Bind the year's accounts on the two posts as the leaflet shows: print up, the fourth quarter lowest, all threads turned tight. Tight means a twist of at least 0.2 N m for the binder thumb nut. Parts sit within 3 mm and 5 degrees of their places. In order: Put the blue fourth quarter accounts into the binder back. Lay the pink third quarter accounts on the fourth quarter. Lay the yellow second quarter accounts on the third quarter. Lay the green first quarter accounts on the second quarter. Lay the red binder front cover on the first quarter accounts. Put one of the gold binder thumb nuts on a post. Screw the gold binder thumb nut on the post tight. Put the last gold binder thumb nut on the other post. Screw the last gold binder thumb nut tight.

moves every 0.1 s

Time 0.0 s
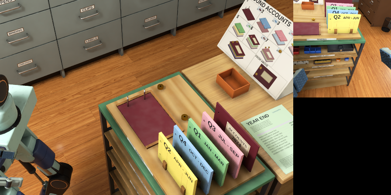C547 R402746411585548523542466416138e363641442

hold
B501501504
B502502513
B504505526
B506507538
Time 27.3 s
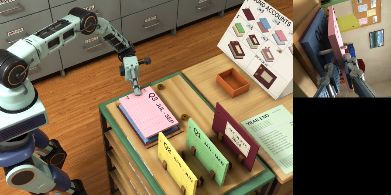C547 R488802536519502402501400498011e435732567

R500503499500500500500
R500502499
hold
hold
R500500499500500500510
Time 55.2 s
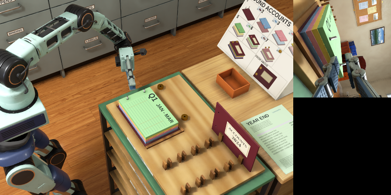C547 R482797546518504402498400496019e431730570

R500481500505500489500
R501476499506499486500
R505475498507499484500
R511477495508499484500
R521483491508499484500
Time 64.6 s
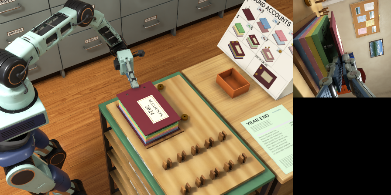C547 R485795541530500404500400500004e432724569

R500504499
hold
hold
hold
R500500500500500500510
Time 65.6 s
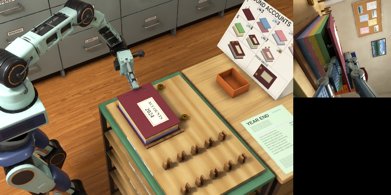C547 R485796541530502404500400498013e432723569

R497500505
R497501505
R497502504
R498503504
R498504504
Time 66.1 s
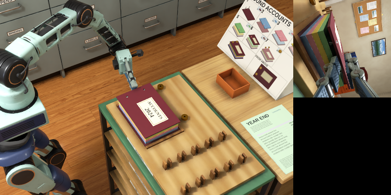C547 R484798544530502404500400498013e431725570

R498505504
R497504505
R495502507
R494501509
R495500509
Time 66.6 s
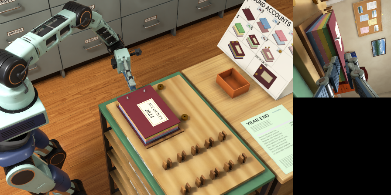C547 R482799548530502405500400498013e430728571

R496500507
hold
hold
hold
R500492500503499502527
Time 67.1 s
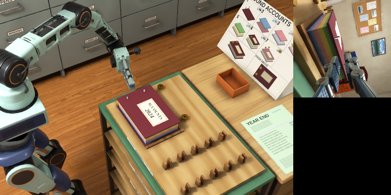C547 R481799549530502405500400498013e429728571

R500482500506498504500
R502470500512497507500
R505465501517496511500e500423484
R512470502522495514500
R517482503525494515500
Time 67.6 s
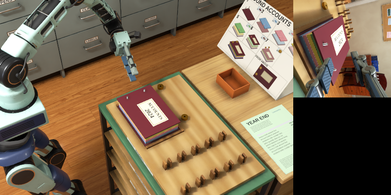C547 R485784550534536413520407469040e430696564

R523492505526493516500
R525499506526493516500
R526503506526493517500
R526503506527493517500
R526502506527493517500
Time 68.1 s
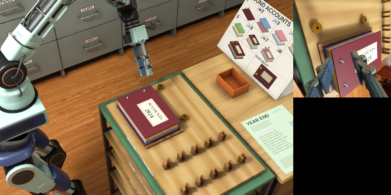C547 R498784553526580447550442436040e437672540

R525502506527493516500
R525508506527493516500
R523515506526493516500
R520521506523494514500
R515524505519495511500e531527457
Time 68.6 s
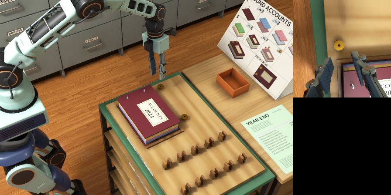C547 R510790556505599490569489428040e450673515

R510521503514496508500e525526465
R506514501508498505500e515519478
Re507510489
R500503500501500500500
R499501500
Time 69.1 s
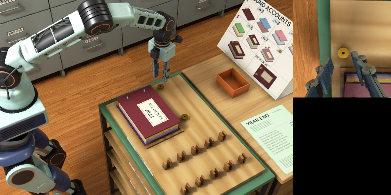C547 R513795556500600500571500430040e458681504

hold
hold
hold
R501509499500501501496
R502518498500502501500
R502523498500502500500
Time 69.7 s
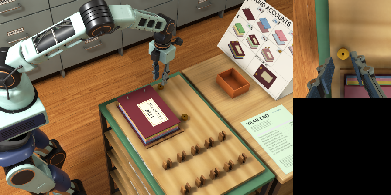C547 R513799556499600500570501429036e459683504

R500524499
R500520500
R500514500
R500506500
hold
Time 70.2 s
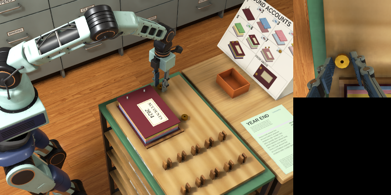C547 R513808555499600500570500428036e461688505

hold
R500500500500500500464
hold
hold
hold
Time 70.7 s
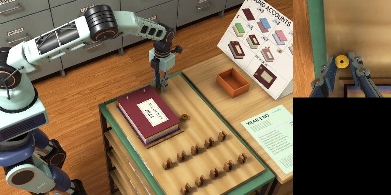C547 R513808555499600500570500428026e461688505

hold
hold
hold
hold
R500491500
R500480500
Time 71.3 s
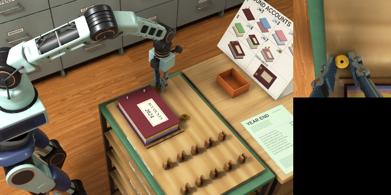C547 R513807555499600500570500428026e461687505

R500465500500499500500
R499458499500496500500
R496462495500486500500
R491472491500475501500
R489483489500469501500
